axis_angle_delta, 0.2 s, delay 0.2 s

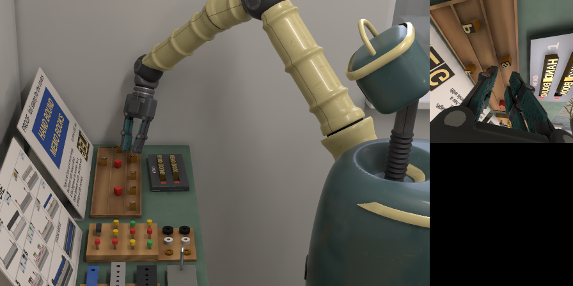R 741 -485 69, 8 46 -88, -99 16 -1, 24. Base. Camera 215 1326 997, 14 -89 -43, -98 -18 5

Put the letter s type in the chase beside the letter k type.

position: -0.8 0.1 0.0; rotation: 0.00 0.01 1.00 38.0
base: 0.0 0.0 0.0
